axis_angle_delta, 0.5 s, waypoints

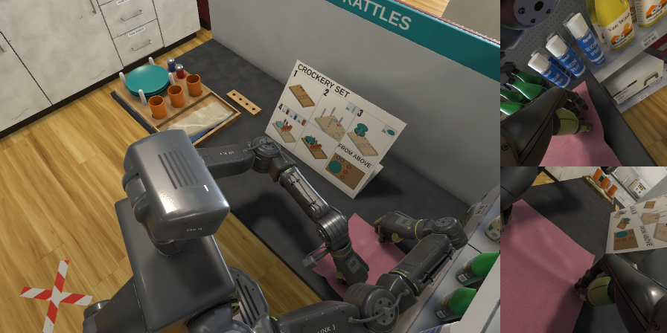R 592 -123 815, -1 0 -100, -28 96 0, 0, tips 16 39 125, 23 47 124, 6 58 125, -10 40 65, -21 39 59. L 398 -181 816, -1 -1 -100, -29 96 0, 11, tips 15 -36 127, 23 -76 126, 6 -47 126, -9 -40 66, -21 -39 60. Base. Camera 55 -279 1753, 25 51 -82, 90 -44 0

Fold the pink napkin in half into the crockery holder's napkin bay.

right position: 0.0 0.0 -0.5; rotation: -0.97 0.22 0.01 0.6; thumb: 0.1 1.9 -0.8; index: -0.2 -0.5 -0.3; middle: -0.1 -0.7 -0.3; ring: 0.0 0.0 -0.6; little: 0.1 0.0 -0.4
left position: 0.2 -0.1 -0.4; rotation: -0.90 -0.39 0.19 0.5; gripper: 0.0; thumb: 0.2 -2.8 -1.0; index: 0.0 1.2 -0.2; middle: -0.1 0.8 -0.5; ring: 0.0 0.0 -0.5; little: 0.0 0.0 -0.3
base: 0.0 0.0 0.0
